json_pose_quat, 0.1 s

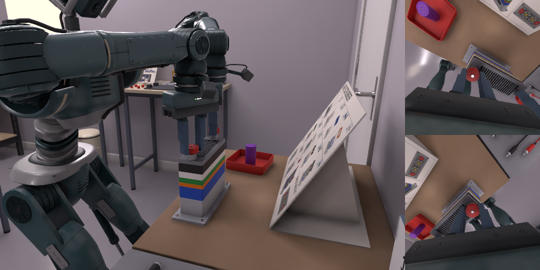R 416 -210 170, 0 0 -100, -65 -76 0, 29. L 436 -65 170, -1 1 -100, 13 -99 -1, 27. Base. Camera 573 -824 393, -20 93 -30, 98 21 -1
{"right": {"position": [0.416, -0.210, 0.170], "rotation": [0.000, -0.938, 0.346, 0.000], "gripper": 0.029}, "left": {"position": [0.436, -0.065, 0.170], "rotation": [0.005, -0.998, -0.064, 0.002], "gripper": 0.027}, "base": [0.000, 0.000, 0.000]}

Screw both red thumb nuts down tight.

{"right": {"position": [0.415, -0.208, 0.170], "rotation": [0.002, -0.829, 0.559, 0.004], "gripper": 0.020}, "left": {"position": [0.437, -0.067, 0.170], "rotation": [-0.001, -0.985, 0.171, 0.002], "gripper": 0.019}}
